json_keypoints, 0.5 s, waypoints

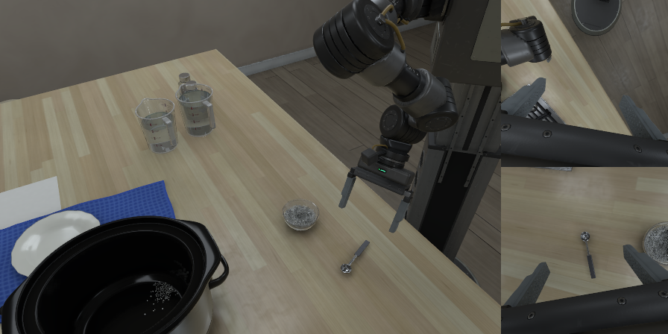R 437 -268 134, 48 -19 -86, -36 -93 0, 110. L 384 -44 543, 0 0 -100, 0 100 0, 110. Camera 1085 -293 797, -72 -27 -65, -31 95 -5
{"right": {"points": [379.4, -245.4, 236.7, 460.4, -207.3, 133.8, 413.1, -328.3, 133.7]}, "left": {"points": [384.1, -43.7, 663.4, 384.1, 21.2, 543.4, 384.1, -108.8, 543.4]}}

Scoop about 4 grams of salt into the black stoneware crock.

{"right": {"points": [379.7, -246.5, 240.4, 461.3, -209.3, 137.5, 413.4, -330.2, 138.0]}, "left": {"points": [384.3, -45.4, 663.5, 384.3, 19.6, 543.5, 384.3, -110.4, 543.5]}}
